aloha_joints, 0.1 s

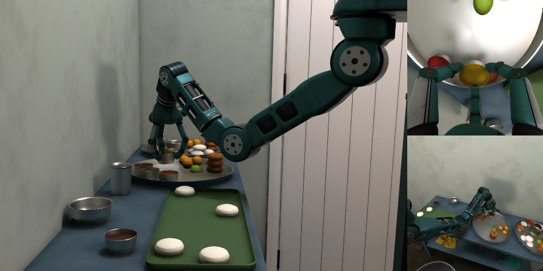R joints 26 48 89 -22 -102 -156, 548 -268 79, -1 1 -100, -48 88 1, 49, tips 0 -35 152, 27 16 152, -28 16 152. Torso joints 491. Base. Camera 343 953 323, 8 -99 -15, -100 -8 1
[0.445, 0.840, 1.549, -0.393, -1.785, -2.719, 0.33, 0.000, -0.035, 0.152, 0.027, 0.016, 0.152, -0.028, 0.016, 0.152, 0.491, 0.000, 0.000, 0.000]

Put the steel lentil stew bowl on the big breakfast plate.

[0.528, 0.922, 1.357, -0.405, -1.681, -2.652, 0.23, 0.000, -0.026, 0.150, 0.018, 0.010, 0.149, -0.015, 0.011, 0.148, 0.491, 0.000, 0.000, 0.000]
